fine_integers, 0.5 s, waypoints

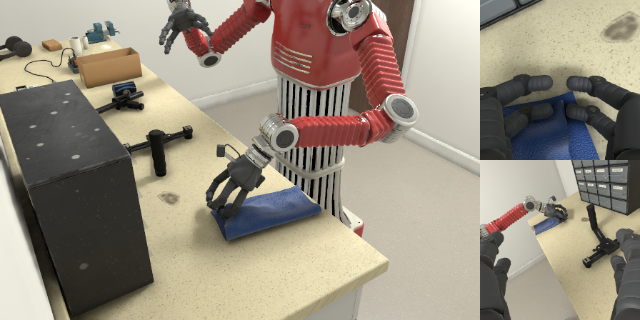R 468 -77 270, 34 91 -25, 85 -41 -33, 126, tips 18 -74 147, 18 74 147, -18 74 147, -18 -74 147. L 667 443 23, 70 -12 -71, -37 -90 -21, 13, tips 18 14 130, 18 -15 131, -18 -16 130, -18 15 130. Camera 1020 1175 666, -43 -73 -53, -85 52 -3
46783,-7656,26974,-17959,-8257,-10814,12610,1842,-7382,14668,1842,7364,14674,-1842,7364,14674,-1842,-7364,14674,66718,44250,2309,-27796,6712,-11837,1315,1842,1379,13047,1842,-1535,13055,-1842,-1579,13038,-1842,1514,13048

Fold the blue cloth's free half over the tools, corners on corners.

46782,-7652,26974,-17960,-8258,-10815,12610,1842,-7381,14668,1842,7362,14674,-1842,7362,14674,-1842,-7362,14674,66789,45089,2314,-27794,6713,-11834,0,1842,777,13059,1842,-614,13061,-1842,-662,13044,-1842,600,13056
